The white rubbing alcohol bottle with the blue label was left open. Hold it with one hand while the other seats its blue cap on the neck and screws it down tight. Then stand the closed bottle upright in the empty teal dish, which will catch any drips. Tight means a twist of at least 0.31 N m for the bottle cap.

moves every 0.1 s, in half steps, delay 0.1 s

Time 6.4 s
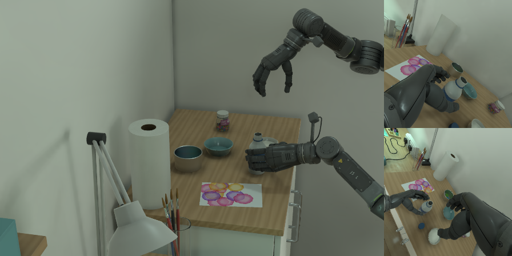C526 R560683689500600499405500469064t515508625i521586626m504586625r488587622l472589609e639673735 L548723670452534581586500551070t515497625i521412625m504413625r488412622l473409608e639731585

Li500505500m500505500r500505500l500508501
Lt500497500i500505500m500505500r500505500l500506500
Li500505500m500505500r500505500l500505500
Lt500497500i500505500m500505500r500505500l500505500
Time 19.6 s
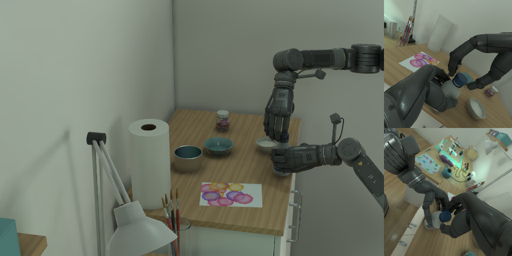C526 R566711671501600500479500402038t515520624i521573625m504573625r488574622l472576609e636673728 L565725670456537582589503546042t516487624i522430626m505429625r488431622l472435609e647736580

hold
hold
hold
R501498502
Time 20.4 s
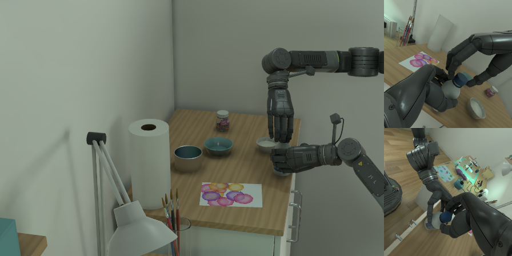C526 R566711671500600500505500400038t515520624i521573625m504573625r488574622l472576609e633672720 L565725670456537582589503546042t516487624i522430626m505429625r488431622l472435609e647736580

hold
R503496501t500505500i500496500m500496500r500495500l500495500
Re502492503
Rm500496500r500495500l500495500
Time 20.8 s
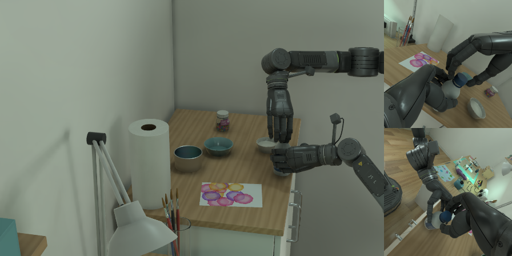C526 R566711671500600500505500400034t515523624i521572625m504571625r488571622l472573609e633671720 L565725670456537582589503546042t516487624i522430626m505429625r488431622l472435609e647736580

R504498499t500504500i500496500m500496500r500494500l500495500
Rt500504500m500496500r500495500l500495500
Rt500504500i500496500m500496500r500494500l500495500
Rt500499500i500501500m500496500r500494500l500495500
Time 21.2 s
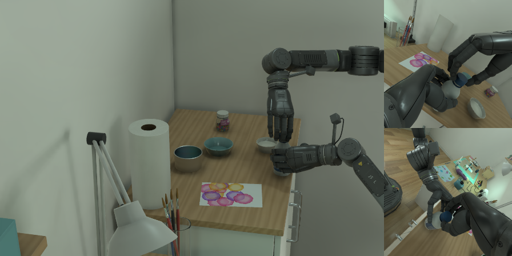C526 R566711671500600500505500400026t515526624i521568625m504567625r488565622l472567609e633671721 L565725670456537582589503546042t516487624i522430626m505429625r488431622l472435609e647736580

Rt500503499i500499500m499500500r500499500l500499500
Rt501508498i500497499m500500499
Rt501510498i500496499m500499499
Rt501507498
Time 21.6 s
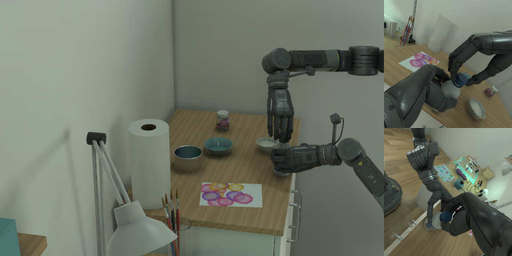C526 R566711671500600500505500400025t515527624i521568625m504567625r488562622l472564609e633671721 L565725670456537582589503546042t516487624i522430626m505429625r488431622l472435609e647736580

Rt501507498
Ri500496499
Rt501508498i500495499m500497499r500499500l500499500
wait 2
R500500500501520502500t501509498
R500500500501560502500
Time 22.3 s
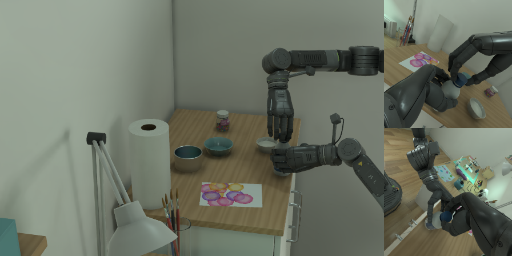C526 R566711671500600500505500400024t515528624i521567625m504566625r488562622l472564609e633671721 L565725670456537582589503546042t516487624i522430626m505429625r488431622l472435609e647736580

R503500501500588500500 Li498520494
R504500502497592499500t501510498i499494499e535492575
R502498499498590501500t501511497m500497499
R501500497500590500500
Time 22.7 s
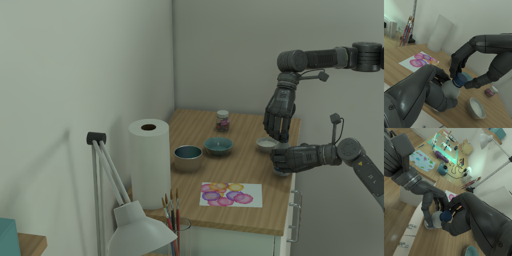C526 R566712671500600500454500411023t515529624i521568625m504566625r488562622l472564609e639671735 L565725670456537582589503546042t516487624i521430625m505429625r488431622l472435609e647736580

R501500497499590498500i500493498e507480514 L502500499
R501500497499590498500
R500500500500592500500
R500498500500594500500
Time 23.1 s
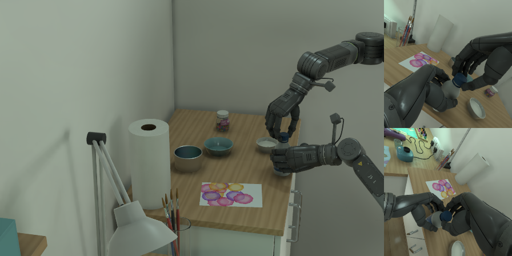C526 R566712671501600500410501457023t514529624i521567625m504566625r488562622l472564609e641666739 L565725670456537582589503546042t516487624i521430625m504429625r488431622l472435609e647736580

R499500498500602500500
R499500498501608502500
R499498498501608502500e464492416
R500498500500610500500
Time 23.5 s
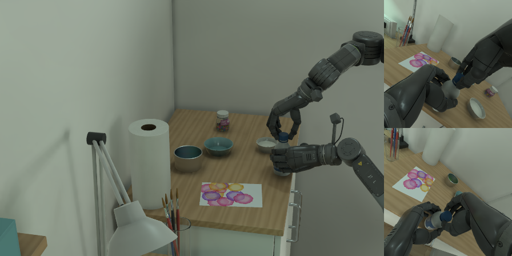C526 R566712671500600500404500527023t514528624i522567625m504566624r488562622l472564609e636664730 L565725670456537582589503546042t516487624i521430626m504429625r488431621l472435609e646736580

R499500503502610499500e471498398
R501500502502610499500
R501498502502606499500e485500387
R501500502499598498500
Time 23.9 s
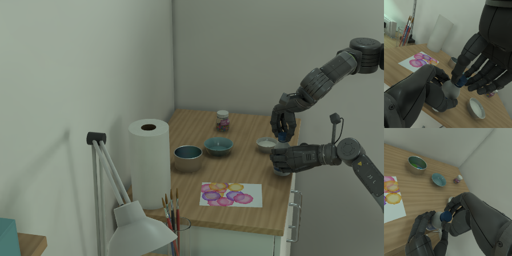C526 R566712671499600500460500592023t514528624i522567625m504565624r488562622l472564609e629664703 L565725670456537582589503546043t516487624i521430626m504429625r488431621l472435609e646736580

R504500502500564500500
R506500501500526500500t504510498i499496499
Rt505511498i499495499
Rt505512498
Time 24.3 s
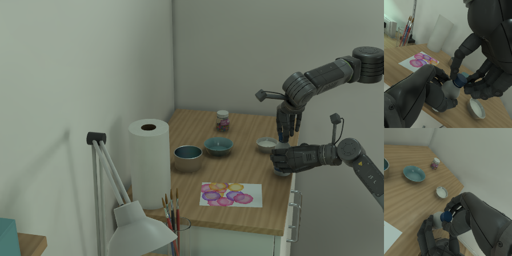C526 R566712671500600500496500600023t513528624i522566625m504566625r488562622l472564609e629664694 L565725670456537582589503546042t516487624i520431625m504429625r488431621l472435609e647736580

hold
Rt503507499i499497500m500498500
Rt500501500i500499500m500499500
R502498503t500499500i500501500m500501500r500501500l500501500
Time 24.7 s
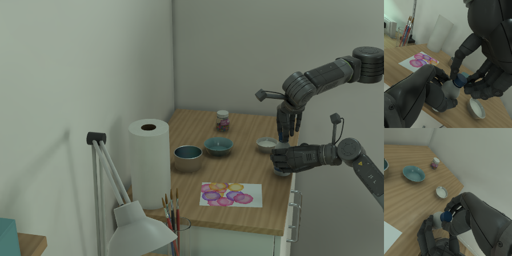C526 R566712671500600500496500600023t513528624i521566625m504566625r488562622l472564609e629664694 L565725670456537582589503546042t515487624i520431625m504429625r488431621l472435609e647736580

Rt500499500i500502500m500502500r500502500l500502500
Rt501499500i500503500m500503500r500503500l500503500
Rt501498500i500503500m500503500r500504500l500504500
Rt502495499i500504500m500505500r500508500l500508500
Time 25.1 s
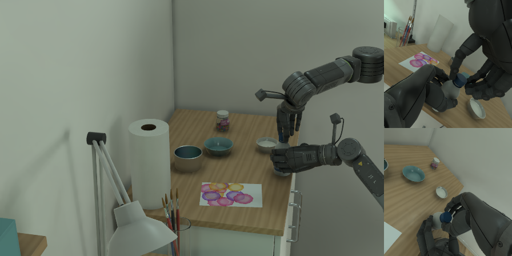C526 R566712671500600500496500600028t512525624i521568625m504568625r488564622l472566609e629664694 L565725670456537582589503546042t516487624i520431625m504429625r488431621l472435609e647736580

Rt502495499r500509500l500509500
Rt502497500i500503500
hold
R502498499500496500500
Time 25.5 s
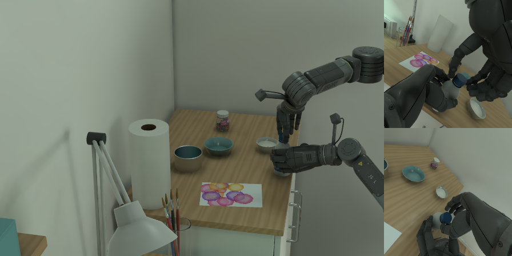C526 R566712671500600500496500600037t515520624i521572625m504573625r488573622l472575609e629664694 L565725670456537582589503546042t516487624i520431625m504429625r488431621l472435609e647736580

R502498499500490500500
R501496502500468500500
R501496502500430500500m500501500e504488580
R503498501500402500500
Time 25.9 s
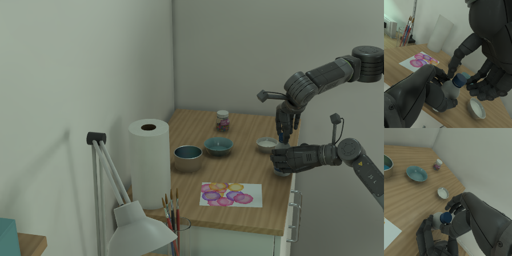C526 R566712671500600500486500599038t515520624i521573625m504573625r488574622l472576609e629664697 L565725670456537582589503546042t516487624i520431625m504429625r488431621l472435609e647736580

R506498501500394500500
R504498499497392499500e525490607
R503498498497392499500
R503496498500412500500
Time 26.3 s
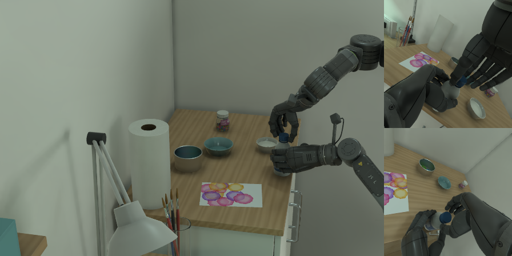C526 R566712671500600500423500564039t515520624i521573625m504574625r488574622l472576609e632662719 L565725670456537582589503546042t515487624i520431625m504429625r488431621l472435609e647736580

R502496499499454503500
R502498499498486501500
hold
hold
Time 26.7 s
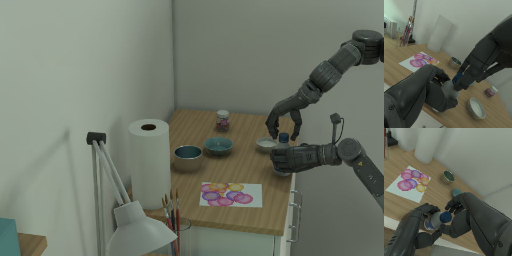C526 R566712671500600500404500528039t515520624i521573625m504574625r488574622l472576609e636662729 L565725670456537582589503546042t515487624i520431625m504429625r488431621l472435609e646737580

Rt500502500i500498500m500498500r500497500l501498500
Rt500505500i500496500m500495500r500494500l501495500
R503500501t500505500i500496500
Rt500505500i500496500m500495500r500494500l500496500
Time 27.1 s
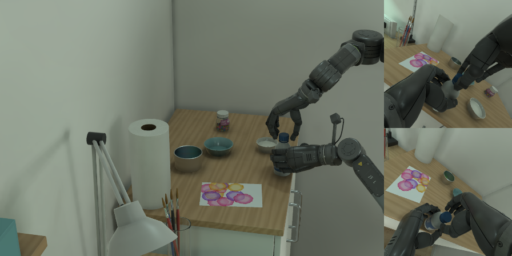C526 R566712671500600500404500528035t515522624i521571625m504572625r488571622l473574609e636662729 L565725670456537582589503546042t515487624i520431625m504429625r488431621l472435609e646737580

Rt500504500i500496500m500495500r500494500l500495500
Rt500504500i500496500m500495500r500494500
Rt500504500i500495500m500495500r500494500l500495500
Rt500499500i500501500m500498500r500494500l500495500
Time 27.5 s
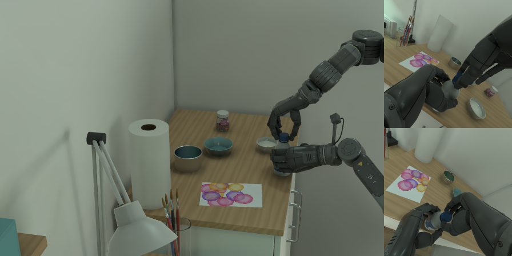C526 R566712671500600500404500528025t515526625i521567625m504565625r488563622l473567609e636663729 L565725670456537582589503546042t515487624i520431625m504429625r488431621l472435609e646737580

Rt501514496i499494498m501497499r500499500
Rt503529489i499486495m501494497
Rt504540482i499479493m501490496
Rt504537483m500489495
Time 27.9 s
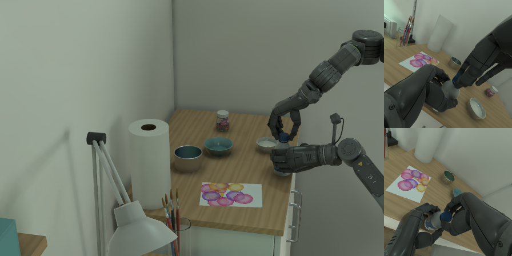C526 R566712671500600500404500528022t515529624i521566625m504565625r488560622l473563609e636663729 L565725670456537582589503546042t516487624i520431625m504429625r488431621l472435609e646737580

Ri499478492m500487495r500499500l500499500
Ri499477492
hold
hold
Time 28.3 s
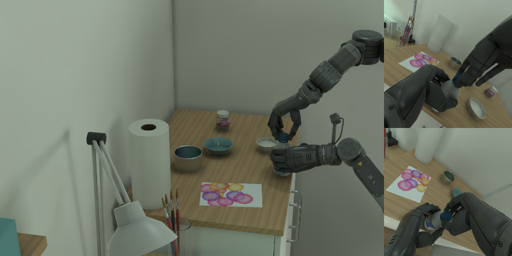C526 R566712671500600500404500528020t515531624i523566625m503565625r488560622l473562609e636663729 L565725670456537582589503546042t516487624i520431626m504429625r488431621l472435609e646737580

hold
hold
R500498500500504500500
R500498500500532500500e488490469
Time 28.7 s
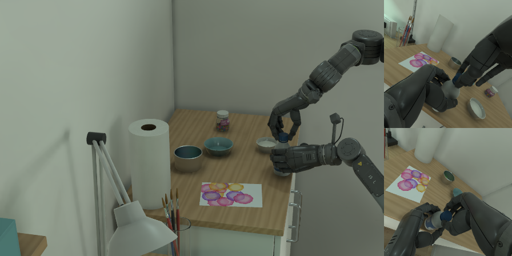C526 R566712671500600500404500529020t515530624i523566625m503565625r488559622l473562609e636663729 L565725670456537582589503546042t516487624i520431626m504429625r488431621l472435609e646737580

R500498500500564500500
R502498499500584500500
R502498499502584499500t509535484m502486494
R503498501502556499500
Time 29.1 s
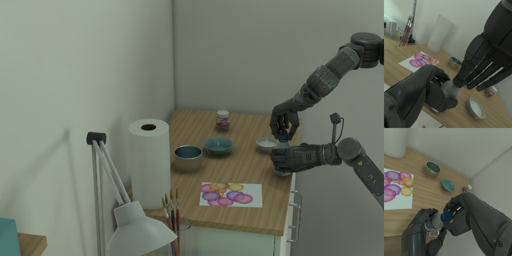C526 R566712671500600499427500568019t508531623i524564625m503566626r488559622l473562609e633662720 L565725670456537582589503546042t515487624i521431626m504429625r488431621l472435609e647735580

Rt515535484i496480492m501484493
R502498503500506500500t517535484
hold
R503498501t519536483
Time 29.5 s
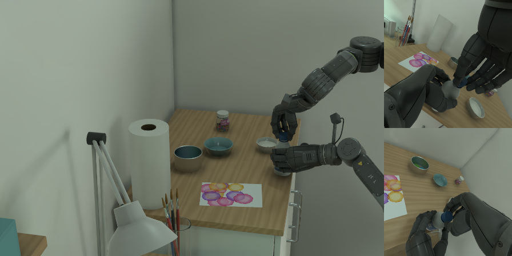C526 R566712671500600500440500580019t507531623i523564625m504567626r488559622l473562609e631663713 L565725670457537582589503546042t515488624i521431626m505429625r488431621l472435609e647735579

R502498499500506500500
R499498498500516500500
R499498498499526498500t520536482
R500498500499530498500
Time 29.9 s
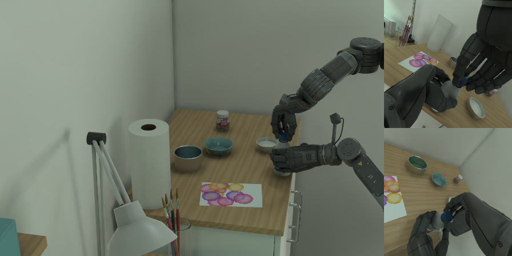C526 R566712670500600500445500584020t507531623i523564625m504566626r488559622l473562609e630663711 L565725670457537582589503546042t515487624i521431626m505429625r488431621l472435609e647735579

R500498500500526500500e495498472
Lt502464492r499506498
R503498501500506500500t519537482
R502496503
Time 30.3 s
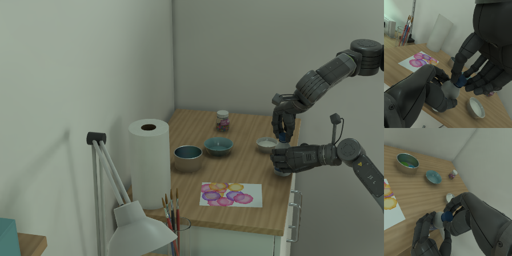C526 R565712670500600500457500590020t510530623i522564625m504567626r488559622l473562609e630663706 L565725670457537582589502545042t515487624i521431626m504429625r487431621l472435609e646736579

hold
hold
hold
hold
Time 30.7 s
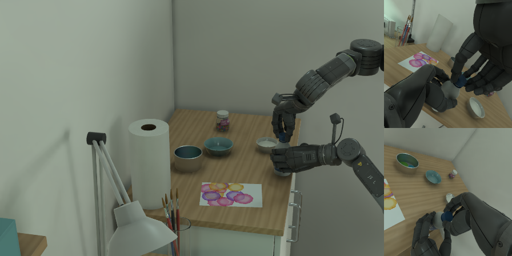C526 R565712670500600500457500590020t512530624i522564625m504566626r488559622l473562609e630663706 L565725670457537582589503545042t515487624i521431626m504429625r487431621l472435609e646736579

R503496501
hold
hold
R503496501500486500500t511522492i498488496m500491496 L500500500t501480497i500511497m500507498r500503499
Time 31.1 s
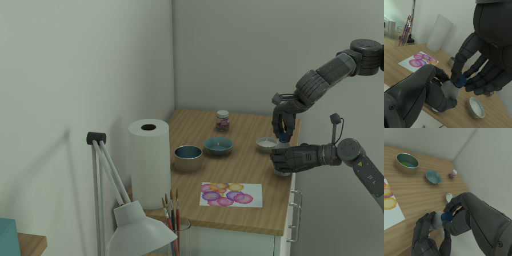C526 R566712670500600500456500590020t512530624i522564625m504567626r488559622l473562609e630663706 L565725670457537582589503545042t515487624i521431626m504429625r487431621l472435609e646736579

R503496501500468500500t501502500i500499500m500499500 L500498500t500498500i500501500m500501500r500501500
R504496502500460500500t499499500i500501500m500501500r500501500l500501500 Lt500501500i500499500m500499500r500499500l500499500
R504496502499462503500t499499500i500501500m500501500r500502500l500502500 Lt500501500i500498500m500498500r500498500l500498500
R504498502494482512500t500499500i500502500m500502500r500503500l500503500 Lt499500500i500498500m500498500r500497500l500497500
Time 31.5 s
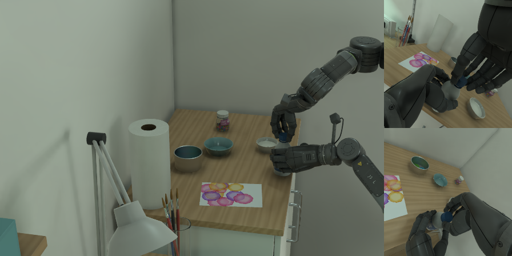C526 R566712670499600500435500576025t512527624i523566626m504568626r488560622l472563609e631662714 L565725670457537582589502546048t515491624i521429626m504428626r487430621l472434609e646736580

R507498503488504521500t500498500i500502500m500502500r500504500l500504500e511502536 Lt499501500i500498500m500497500r500497500l500496500
R509498503484514526500t501492500i500508500m500507500r500510500l500510500 Lt499504500i500490500m500491500r500490500l500488500
R509500503484514526500t502487500i499513500m500511500r500516500l500513500 L505496497t500508500i500485500m500487500r500486500l499479500
R509502503484514526500t502484500i499516500m500515499r500519500l499519500 L511490485t500509500i500483500m500485500r500484500l500479499
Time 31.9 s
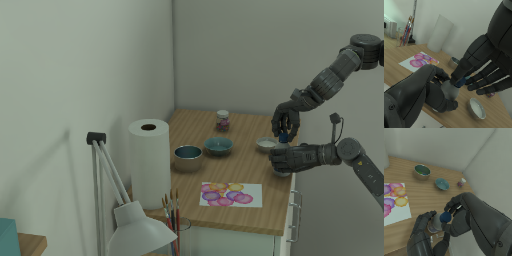C526 R566712671484598492438497579035t513523624i523571626m504573626r488568622l472570610e633663720 L565725670456538582589503546056t514493624i521422626m504421626r487423622l472425610e647736580

R507500503484516526500t502484500i499517500m500517499r500515500l500519499 L519482467t501504500r500488500
R508500502484516526500t501484500i499516500m500516499r500516500l500517497 L526476453l501495498e506498452
R508500502484514526500i499510500m500509500r500512499 L531470447t500498500e506494445
R508500502484514526500 L534462440
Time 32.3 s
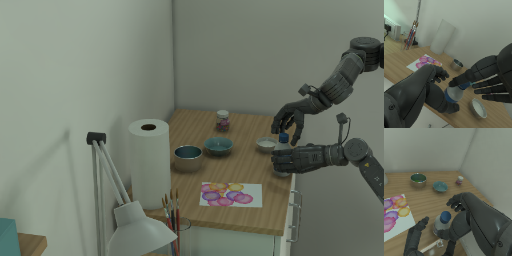C526 R567712671465592483448496585075t515503624i521593626m504593625r487589622l472593608e634667725 L569721663456538582588503547075t515499624i521409626m504409626r487408622l472408608e648736574

R508502502484516526500 L536458436l500501501
R508502502484516526500r500501500 L536456436
R507502503484514526500 L534454440l500501501
R508502504484514526500e507518510 L529460451l500499500e504480449
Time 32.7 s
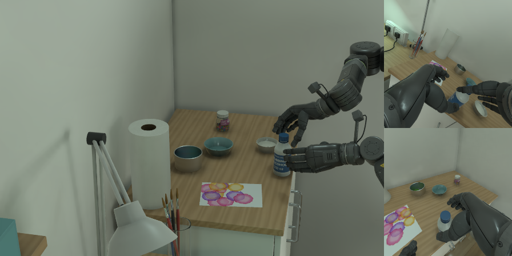C526 R567712671446581478459498591081t515499624i521595626m503595625r487595621l472595607e636672729 L576713649456537582588503547074t515498624i521409626m504409626r487408622l472408608e651734561

R508502502485514525500 L523468462
R506500501491510516500 L512480482
R503500501 L505492494
hold
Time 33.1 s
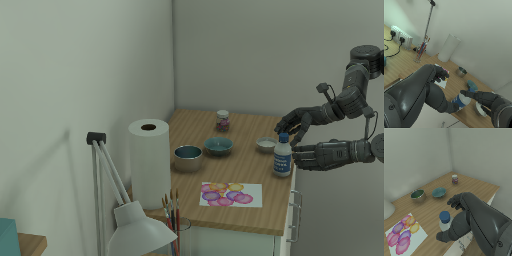C526 R568712671433571476466500594081t515499624i521595626m503595625r487595621l472595607e637676730 L580707642456537582589502546074t515498624i521409626m504409626r487408622l472407608e651731553

L501498502
hold
hold
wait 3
R500516500t500505500i500497500m501495500r500495500l500496502
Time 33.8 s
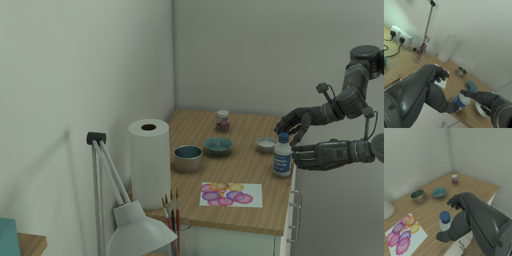C526 R567712671434571476466500594081t515499624i521595626m503595625r487595621l472595607e637676730 L580707642456537582589503546074t515498624i521409626m504409626r487408622l472407608e651731553

R498534501
R497544499t500505500i500497500m500495500r500495500
R499540498t500505500i500497500m500495500r500495500l501495501 L502498503
R499536498t500505500i500497500m500495500r500495500l501493501
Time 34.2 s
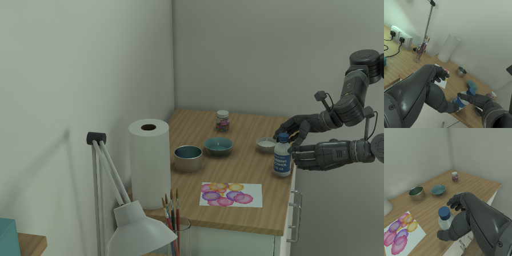C526 R567719671434571476466500594071t515504624i521592626m504589625r488589621l472591608e637679729 L579707642456537582589503546074t515498624i521409626m504409626r487408622l472407608e651731553

R500526500t500505500i500497500m500495500r500495500
R501514502t500505500i500497500m500495500r500495500l500495500
Rt500505500i500497500m500495500r500495500l500496500
Rt500505500i500497500m500495500r500495500l500496500
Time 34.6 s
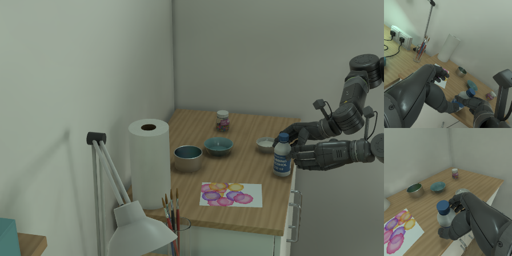C526 R566725671434571476466500594060t515510624i521588626m504583625r488583621l473583609e638683728 L580707643456537582589503546074t515498624i521409626m504409626r487408622l472407608e651731554

Rt500504500i500497500m500495500r500495500l500496500
Rt500504500i500496500m500495500r500495500l500496500
Rt500504500m500495500r500495500l500496500
Rt500499500i500496500m500499500r500495500l500496500
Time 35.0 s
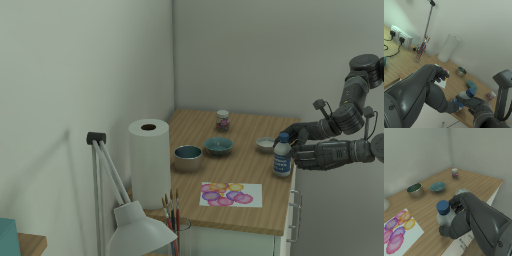C526 R566725671434571476466500594051t515515624i521583626m504578626r488577621l473578609e638683728 L580707643456537582589503546074t515498624i521409626m504409626r487408622l472407608e651731554

Ri500496500r500495500l500496500
Ri500496500r500495500l500496500
R502494499i500495500r500495500l500496500
R500482500i500495500r500495500l500496500e502508503
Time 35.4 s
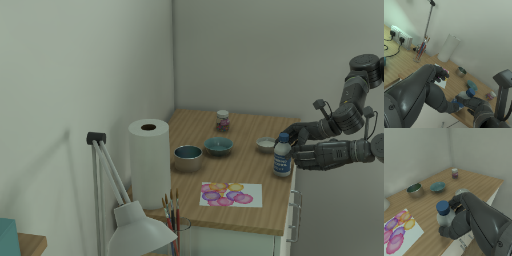C526 R566724671434571476466500594050t515513624i521578626m504577626r488570622l473572609e638683728 L580707643456537582589503546074t515498624i521409626m504409626r487408622l472407608e651731554

R498468504i500494500r500501500l500495500
R494454509i500494500r500501500l500495500
R486442515i500494500l500495500 L503496501
R469448526i500494500l500495500
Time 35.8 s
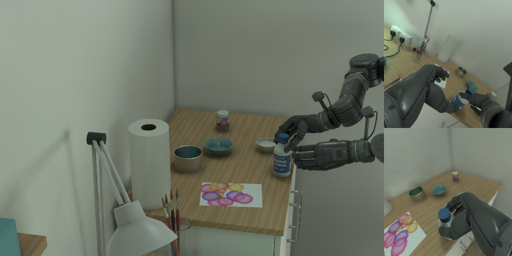C526 R564716672434571476466500594046t515513624i521571626m504577626r487570622l473566609e638681730 L580707643456537582589503546074t515498624i521409626m504409626r487408622l472407608e651731554

R450458540i500493500l500495500e503472515
R436476552500498500500i500493500l500495500e503476515
R429490556i501493500l500495500e504486512
R428498557i501493500l500495500e502494506
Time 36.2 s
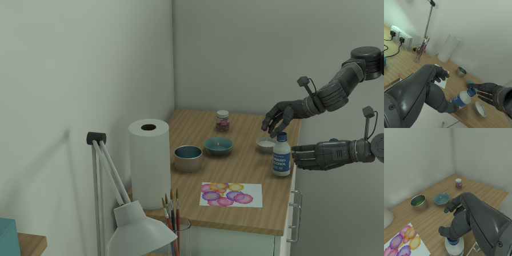C526 R551711682434571476465500594042t515513624i521562626m504577626r487570622l472560609e638677732 L580708643456537582589502546074t515498624i521409626m504409626r487408622l472407608e651731554

R428496557i500493500l500494500e500494500
R428496557499498503500i500493500l500494500e497496495
R427496556i500493499e494496487
R430498553t500510499i500495498m500497499r500499500l500507500e491496480
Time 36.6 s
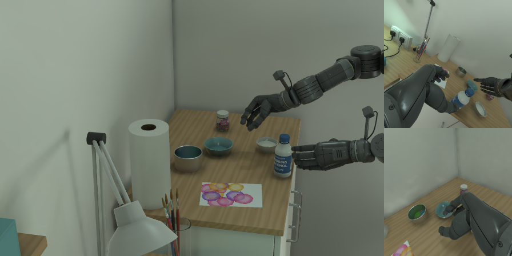C526 R537710692434571475465500594038t515513624i521555626m504577626r487570622l472554610e638676732 L580707643456537582589503546074t515498624i521409626m504409626r487408622l472407608e651731554

R436498549t501523496i499491495m500493498r500498499
R447500544t500507500i500498500m500495500r500495500l500499500
R456504535t500503501i500501502m500496501
R467508526500500500500t499499502m500497501r500496500
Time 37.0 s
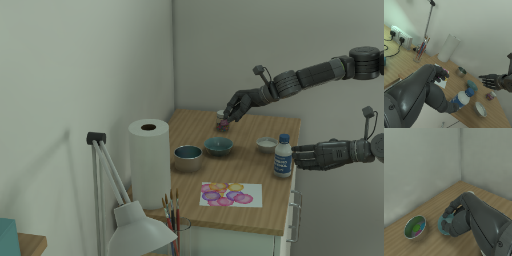C526 R524710702434571475464500593018t515527623i521549624m504571625r487567621l472557610e636675727 L580707643456537582589503546074t515498624i521409626m504409626r487408622l472407608e651731554

R476508519t500503501m500495500r500495500
R490504510t500505500m500495500r500495500
R498502504t500506500m500495500r500496500
Rt500506500m500495500r500495500
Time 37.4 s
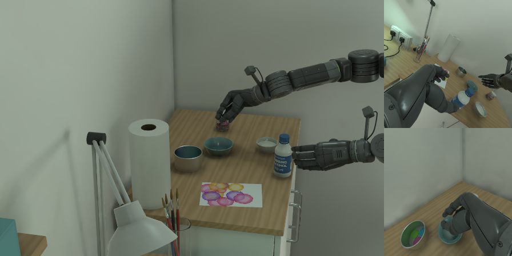C526 R519712706434571475464500593013t515530624i521551626m504565625r487560621l472553610e634676723 L580707643456537582589503546074t515498624i521409626m504409626r487408622l472407608e651731554

Rt500506500m500495500r500495500
Rt500506500m500495500r500495500
Rt500505500m500495500r500495500
Rt500505500m500495500r500495500
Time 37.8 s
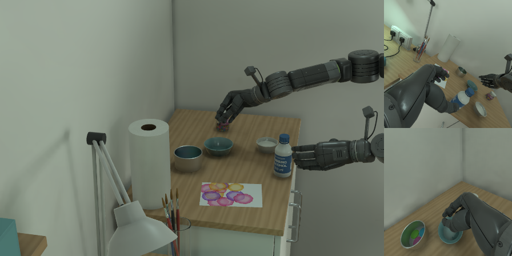C526 R519713706434571475464500593004t515537625i521551626m504560625r487555622l472553610e634676722 L580707643456537582589503546074t515498624i521409626m504409626r487408622l472407608e651731554

R508494494t500494500i500512500m500503500r500508500l500510500
R519492485t500488500i500515501m500510500r500516500l500515500
R532488476t500483500i500518501m500514500r500521500l500517500
R542488466t500482500i500519500m500517500r500519500l500517500e507494524
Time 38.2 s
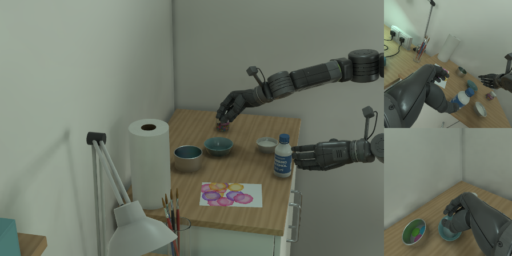C526 R522712703434571475464500593018t515531625i521562626m504564625r487564622l472565610e635676723 L580707643456537582589503546074t515498624i521409626m504409626r487408622l472407608e651731554

R549486459t500482500i500519499m500516500l500517500e505492521
R555484452t500481500i500519499m500518500r500515500l500516500e505492518
R558482447500500500500t500482499i500517499m500517499r500517500l501515498
R563482444m500512500
